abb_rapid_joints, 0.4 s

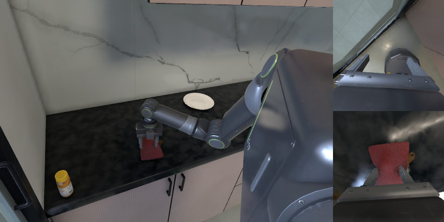R joints 15 18 86 17 -100 60, 489 -333 837, 1 -2 -100, -85 -53 0, 61. L joints 5 1 85 1 -90 1, 425 235 753, 0 0 -100, 0 -100 0, 110. Torso joints 828. Camera 227 294 1512, 24 -78 -57, -94 -34 8
T_ROB_R: MoveAbsJ [15.2,17.6,85.5,16.9,-99.9,60.4], vmax, fine, tool0;
T_ROB_R: g_MoveTo 60.7;
T_ROB_L: MoveAbsJ [5.2,1.0,85.3,1.0,-90.2,1.2], vmax, fine, tool0;
T_ROB_L: g_MoveTo 110.0;
Set_torso [828.3];

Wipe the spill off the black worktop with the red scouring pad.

T_ROB_R: MoveAbsJ [11.8,20.8,87.8,20.2,-99.0,60.5], vmax, fine, tool0;
T_ROB_L: MoveAbsJ [5.3,0.9,85.2,0.9,-90.3,1.2], vmax, fine, tool0;
